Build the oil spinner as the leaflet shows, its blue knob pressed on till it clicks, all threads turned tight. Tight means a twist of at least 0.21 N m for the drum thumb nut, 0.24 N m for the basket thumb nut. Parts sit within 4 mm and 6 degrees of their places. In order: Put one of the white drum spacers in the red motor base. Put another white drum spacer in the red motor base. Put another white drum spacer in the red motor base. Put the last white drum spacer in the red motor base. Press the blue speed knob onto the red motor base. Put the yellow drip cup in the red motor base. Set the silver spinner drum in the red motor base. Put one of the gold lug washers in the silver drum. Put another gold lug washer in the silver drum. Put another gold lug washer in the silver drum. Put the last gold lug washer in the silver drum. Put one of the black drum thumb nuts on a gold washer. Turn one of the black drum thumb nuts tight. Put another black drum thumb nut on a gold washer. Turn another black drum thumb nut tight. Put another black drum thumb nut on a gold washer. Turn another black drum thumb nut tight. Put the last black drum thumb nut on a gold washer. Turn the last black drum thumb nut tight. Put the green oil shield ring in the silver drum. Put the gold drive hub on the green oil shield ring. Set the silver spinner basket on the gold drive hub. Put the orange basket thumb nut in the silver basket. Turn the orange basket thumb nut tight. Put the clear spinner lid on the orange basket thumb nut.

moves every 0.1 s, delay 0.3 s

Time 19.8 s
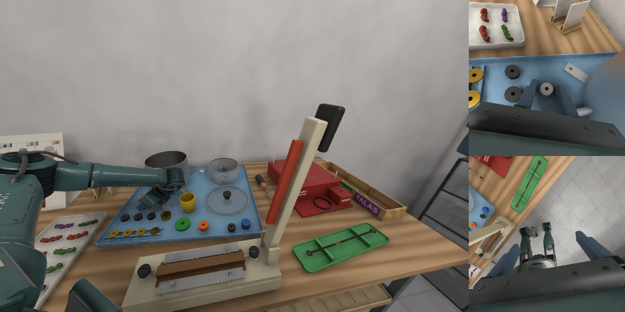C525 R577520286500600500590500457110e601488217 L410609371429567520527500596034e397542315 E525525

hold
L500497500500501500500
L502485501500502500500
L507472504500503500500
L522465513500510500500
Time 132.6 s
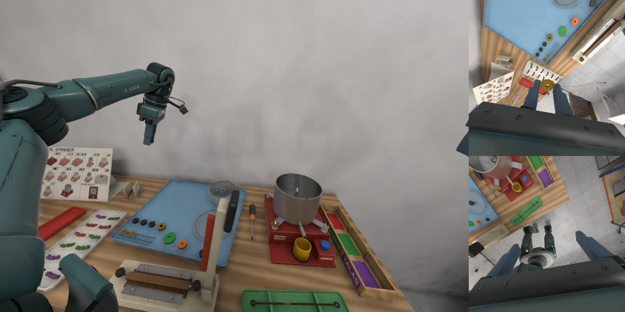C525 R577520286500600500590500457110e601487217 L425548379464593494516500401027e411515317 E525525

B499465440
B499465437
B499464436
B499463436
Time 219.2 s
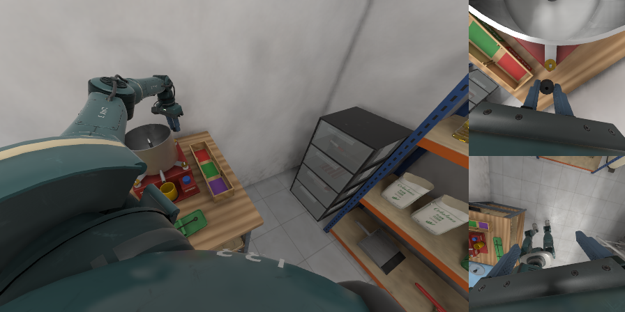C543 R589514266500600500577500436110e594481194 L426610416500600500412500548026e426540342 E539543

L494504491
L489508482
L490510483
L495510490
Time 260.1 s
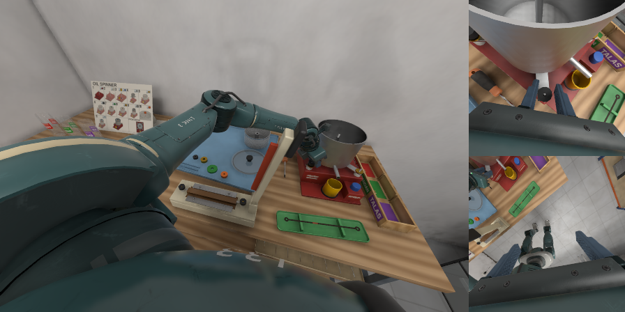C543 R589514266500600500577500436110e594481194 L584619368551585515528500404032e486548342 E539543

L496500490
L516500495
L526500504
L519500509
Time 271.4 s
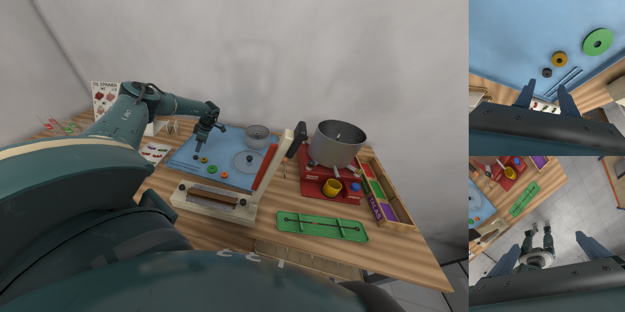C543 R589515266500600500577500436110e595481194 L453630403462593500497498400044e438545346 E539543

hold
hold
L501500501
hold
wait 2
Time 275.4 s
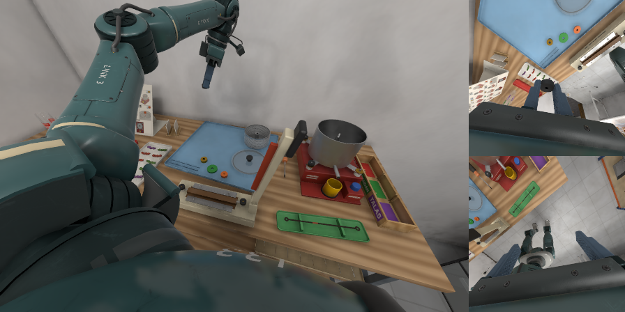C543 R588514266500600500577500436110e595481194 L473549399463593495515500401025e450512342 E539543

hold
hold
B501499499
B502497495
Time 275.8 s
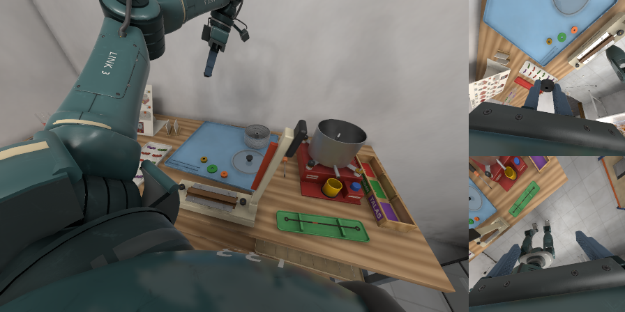C543 R589514266500600500577500436110e595481194 L476541399463593495515500401025e455506340 E539543

B504493487
B506488478
L502499500 B508482469
B511478460
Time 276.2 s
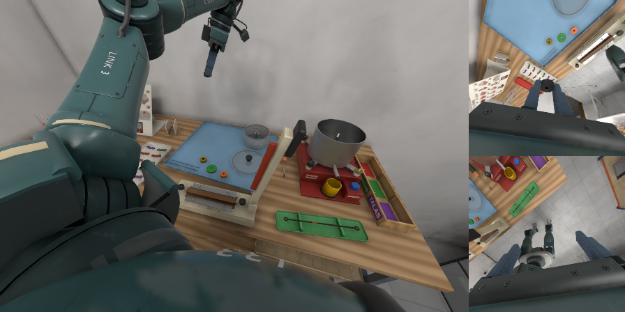C543 R589514266500600500577500436110e595481194 L476541399463593495515500401025e456506340 E539543

B513474453
B514471448
B515468443
B516465438
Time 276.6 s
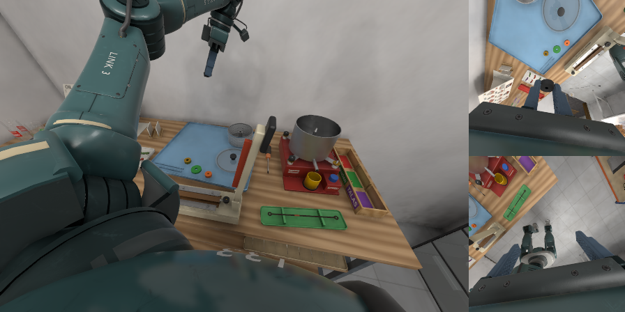C543 R589514266500600500577500436110e596481192 L476541399463593495515500401025e460506341 E539543

B516463435
B517463434
B517463434
B516464436
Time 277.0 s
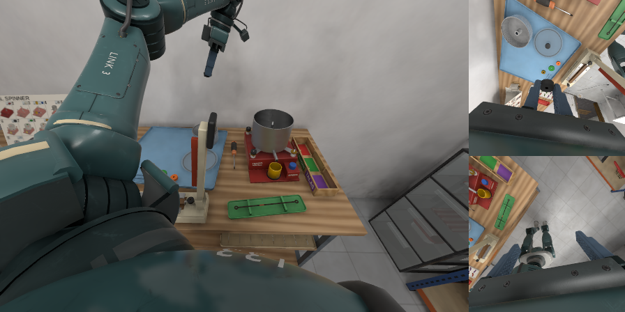C543 R589514266500600500577500436110e595481194 L476541399463593495515500401025e456506340 E539543

B516465438
B515468442
B514471448
B512474453
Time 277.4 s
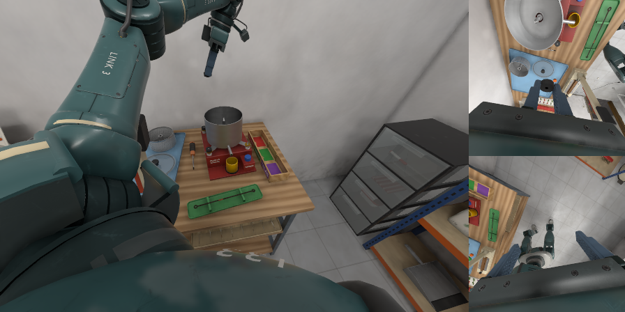C543 R589514266500600500577500436110e595481194 L476541399463593495515500401025e456506340 E539543

B511478460
B509483469
B506487477
B503492486
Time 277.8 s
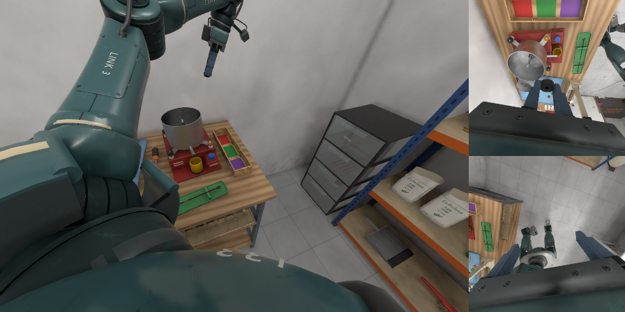C543 R589514266500600501577500436110e594481194 L476541399462593495515500401025e456506340 E539543

hold
hold
hold
hold
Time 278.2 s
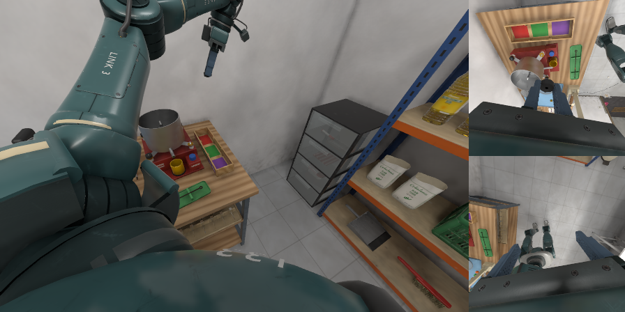C543 R588514266500600501577500436110e594481194 L476541399462593495515501401025e455506340 E539543

hold
hold
hold
L499502500
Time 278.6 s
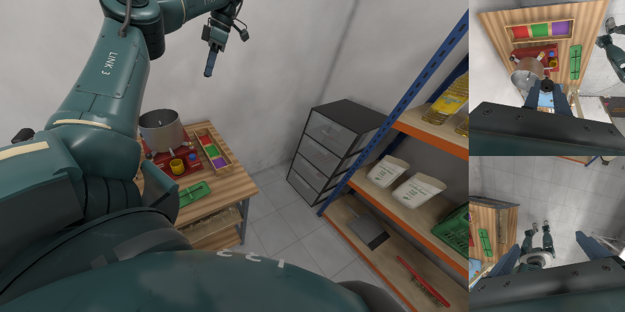C543 R588514266500600500577500436110e595481194 L476541399463593495515500401025e456506340 E539543

L493513501500497500500
L486526501500495500500
L480538502500493500500
L476546503500491500500
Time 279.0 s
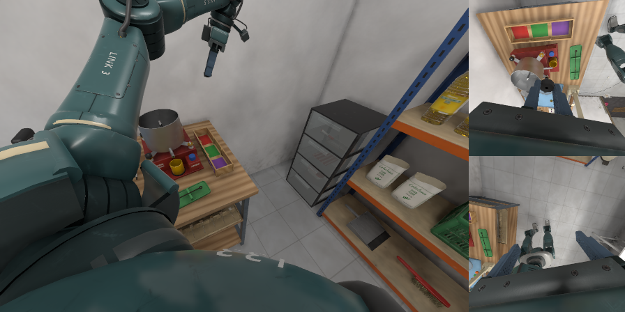C543 R589514266500600500577500436110e595481194 L475542399463593495515501401025e454507340 E539543

L475549503500491499500
L474551502500491499500
L473552502500492500500
L473552503500493500500e482527503
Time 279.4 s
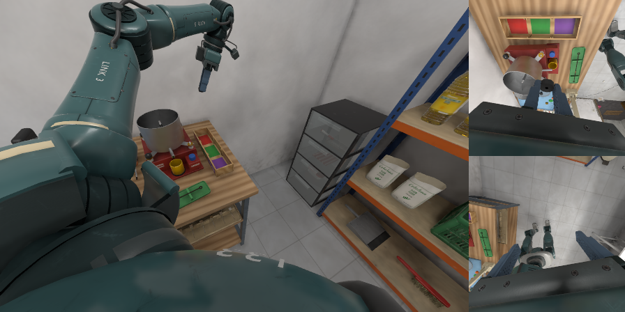C543 R589514266500600500577500436110e595481194 L467557400463593491525501403025e446512342 E539543

L474552503500494500500e484530503
L474552503500495500500
L478548503500496500500
L482543502500497500500e495522500
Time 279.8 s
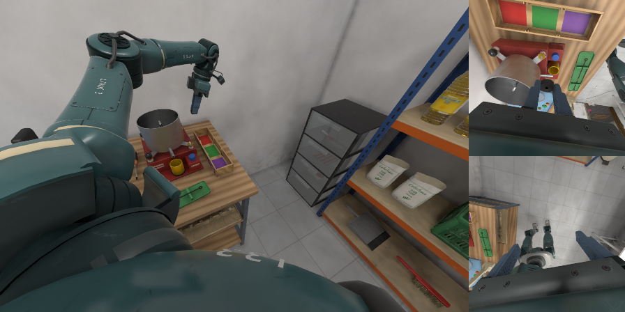C543 R589514266500600501577500436110e595481194 L456580401465593486537500407025e437523344 E539543

L489535501e498518501
L495525501501499500500e500512501
L499513500
hold
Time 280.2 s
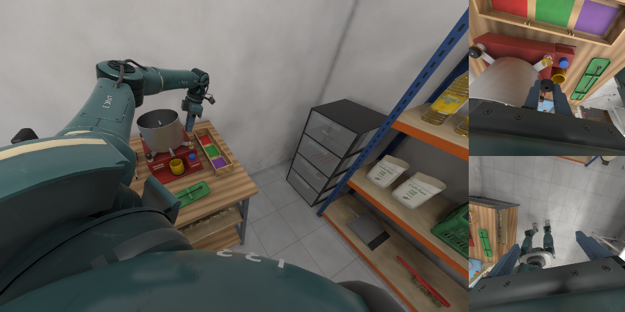C543 R589514266500600500577500436110e595481194 L445604402466593483543500410025e433536345 E539543

hold
hold
hold
hold
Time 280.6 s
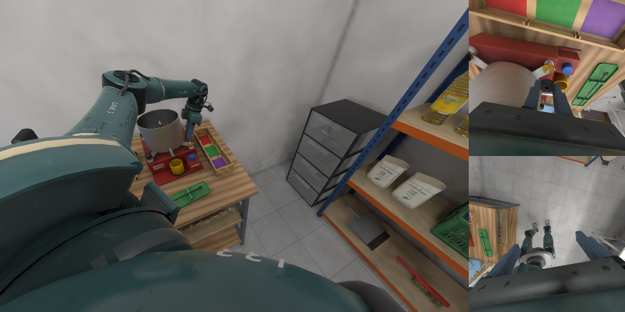C543 R589514266500600500577500436110e595481194 L444609402466593484544500410025e433538345 E539543

hold
L499500500
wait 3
L500508501
L501515502
L501516501
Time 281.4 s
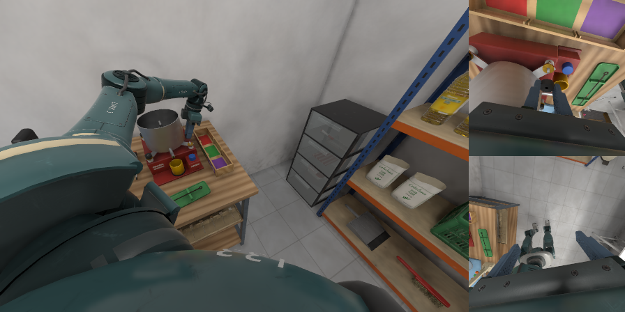C543 R589514266500600500577500436110e595481194 L444609402466593484544500410025e433538345 E539543

L501512500
L500509500
L500507500
L500505500
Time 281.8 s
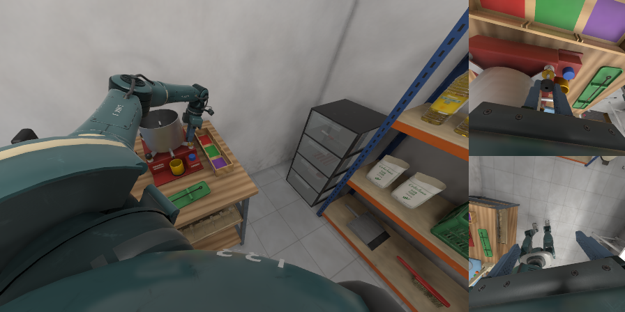C543 R589514266500600500577500436110e595481194 L444615402466593484544500410025e435541345 E539543

hold
hold
hold
L500501500
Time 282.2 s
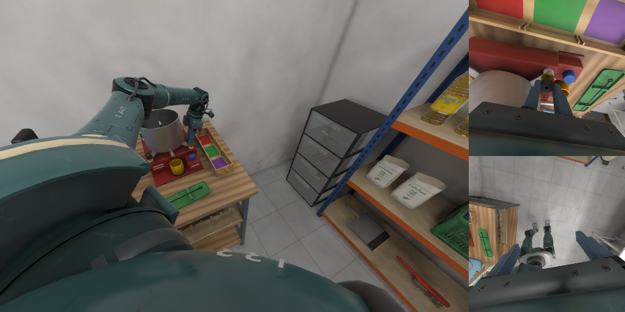C543 R589514266500600500577500436110e595481194 L444617402466593484544500410025e436542346 E539543

L500503500500500500510
L500503500500500500506
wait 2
L499500500
L495500497
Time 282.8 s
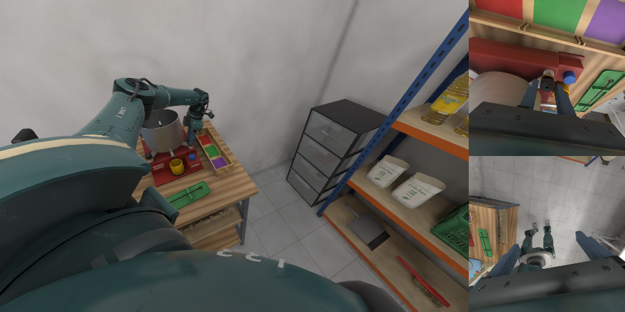C543 R589514266500600500577500436110e595481194 L444618402466593484544500410031e436542346 E539543

L491500494
L493500492
L500500493
L513500501
L524500508
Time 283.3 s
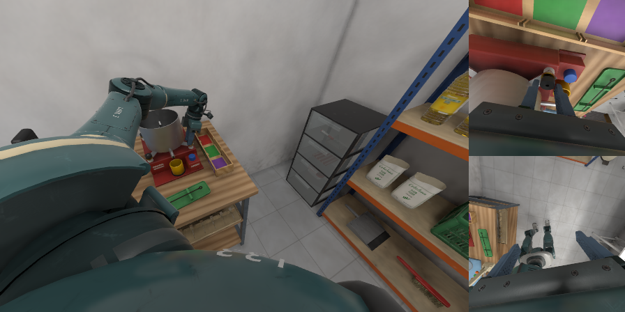C543 R589514266500600500577500436110e595481194 L442618401466593484544500410031e432541344 E539543

L520500513
L504500512
L485500503
L475500491
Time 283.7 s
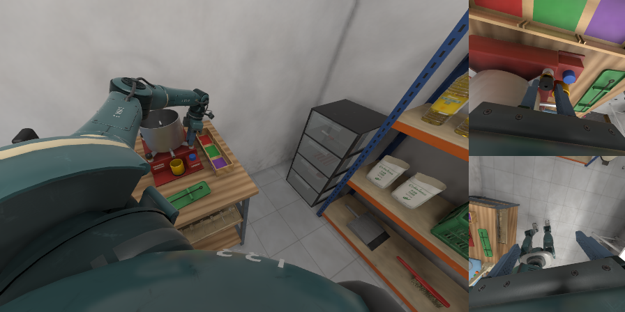C543 R589514266500600500577500436110e595481194 L446618402466593484544501410032e437542346 E539543

L480500487
L496501489
L516501498
L525499508
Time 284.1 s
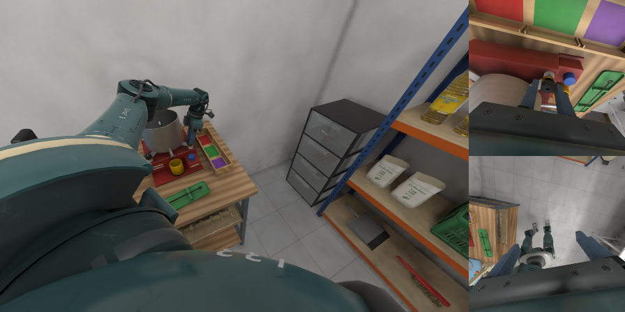C543 R588514266500600501577500436110e594481194 L443618403467593483544499410032e435543346 E539543

L519499513
L504499512
L485500502
L475501492
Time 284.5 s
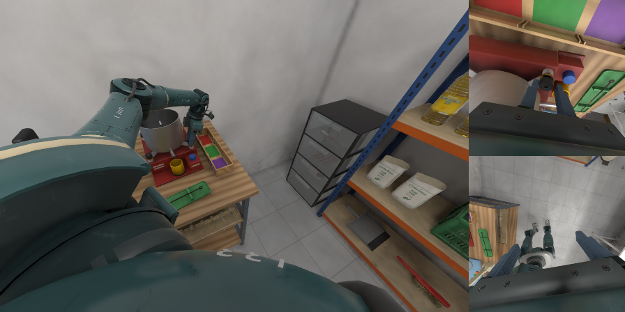C543 R589514266500600500577500436110e595481194 L446619402466593484544501410032e437542345 E539543

L479501487
L495501488
L516500498
L526500509
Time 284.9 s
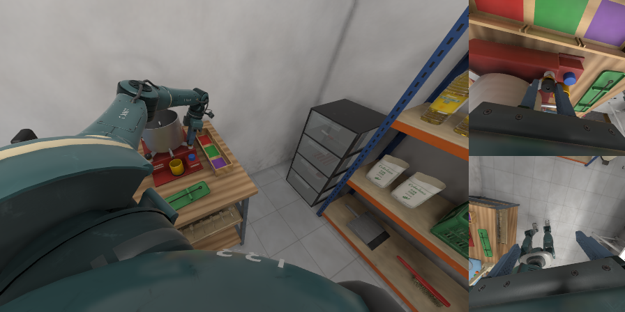C543 R589514266500600501577500436110e594481194 L442618402467593483544500410031e433542345 E539543

L520500513
L503499512
L484500502
Re499500500 L474501491e476492494
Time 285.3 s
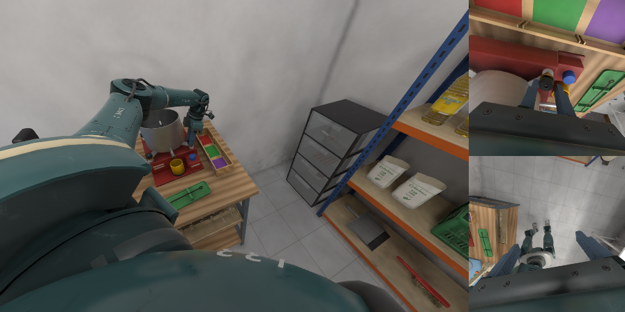C543 R589514266500600500577500436110e595481194 L447619403466593484544501410031e440543346 E539543

L480501487
L496500489
L516500498
L525500508
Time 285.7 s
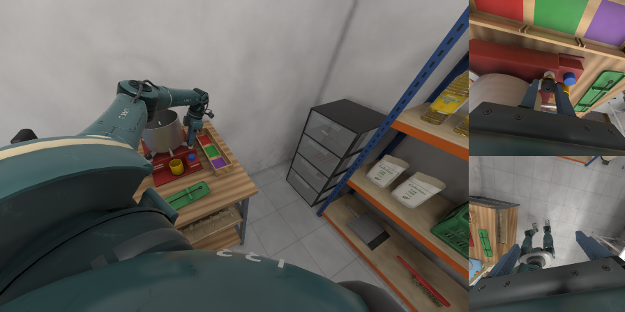C543 R589514266500600501577500436110e594481194 L442618402467593483544500410031e433541345 E539543

L519500513
L504500512
L484500502
L475500492
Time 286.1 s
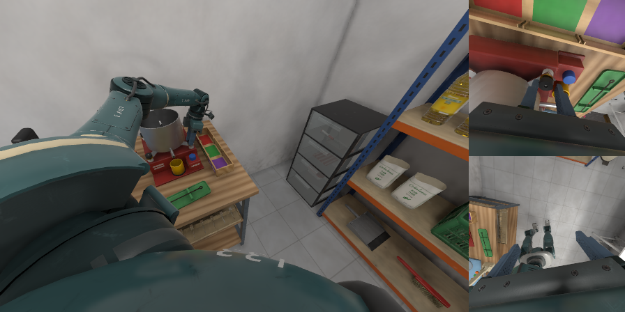C543 R589514266500600500577500436110e595481194 L446619402466593484544501410032e437542346 E539543

L480500487
L496501489
L516501498
L525500508
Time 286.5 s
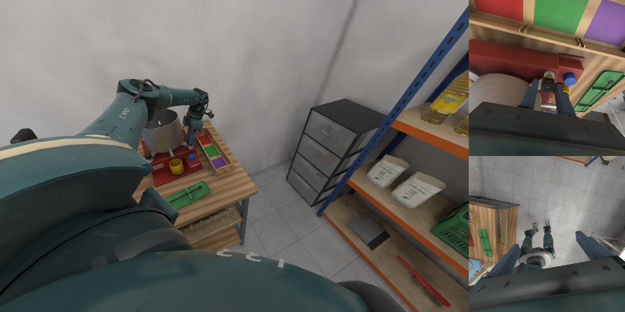C543 R589514266500600501577500436110e594481194 L442618402467593483544500410031e433542345 E539543

L519500513
L504499512
L484499502
L474501491
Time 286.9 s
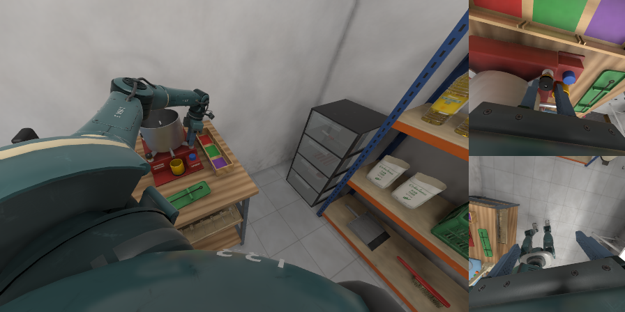C543 R589514266500600500577500436110e595481194 L446619402466593484544501410032e437542346 E539543

L479502487
L493503487
L503502491
L503499497
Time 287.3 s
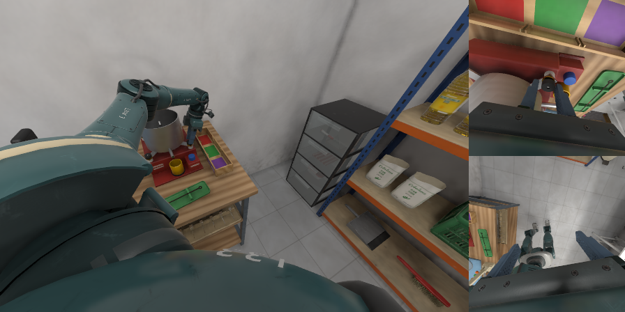C543 R589514266500600501577500436110e594481194 L443618403467593483544499410032e436542346 E539543

hold
hold
L516499504
L526499511
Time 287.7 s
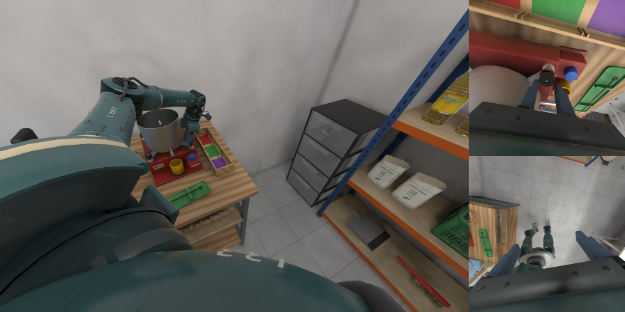C543 R589514266500600500577500436110e594481194 L441619399466593484544501410032e431541344 E539543

L521499514
L504499512
L485500502
L475501491
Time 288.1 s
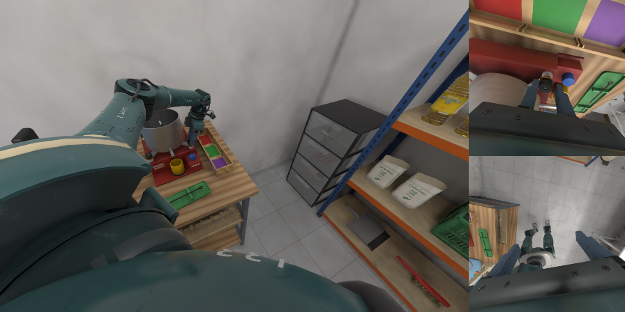C543 R589514266500600500577500436110e595481194 L447619403466593484544501410031e437542346 E539543

L481500488
Re500500499 L496500489e485491495
L516500498
L525500508
